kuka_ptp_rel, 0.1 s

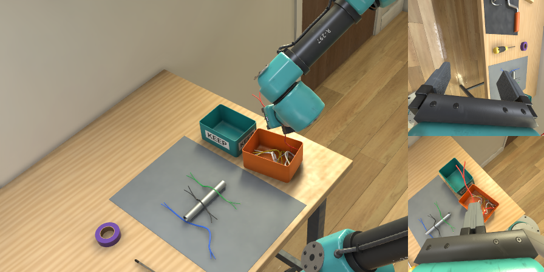R joints -24 41 92 113 -75 119, 606 -95 1019, 31 -63 -72, -89 -46 2, 0. L joints 14 18 118 80 -9 124, 546 383 967, 65 8 -76, 60 -67 45, 94. Camera 502 836 1879, 22 -68 -70, -97 -20 -11

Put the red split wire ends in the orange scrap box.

R: PTP_REL {A1 0.56, A2 0.35, A3 1.09, A4 0.26, A5 1.62, A6 0.80}
